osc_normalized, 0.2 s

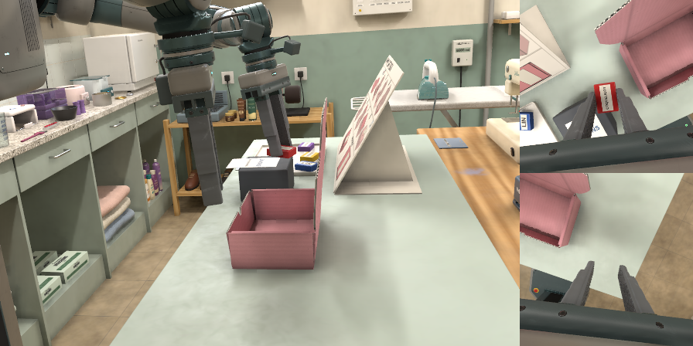R 498 -322 184, 7 0 -100, 8 -100 0, 45. L 595 88 131, 17 -7 -98, -46 -89 -2, 37. Base. Camera 590 -998 406, -4 96 -29, 100 2 -7

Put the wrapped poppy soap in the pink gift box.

[0.000, -0.004, -0.001, 0.003, 0.001, 0.000, 0.30, 0.067, -0.402, -0.067, -0.021, -0.034, 0.278, 0.61, 0.000, 0.000, 0.000]
